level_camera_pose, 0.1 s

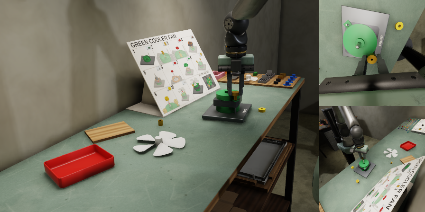R 235 308 998, 0 100 0, 98 0 -20, 24. Base. Camera 404, -2 33 95, 100 7 0
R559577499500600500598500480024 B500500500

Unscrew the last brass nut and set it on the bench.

R559577499500600500596500527000
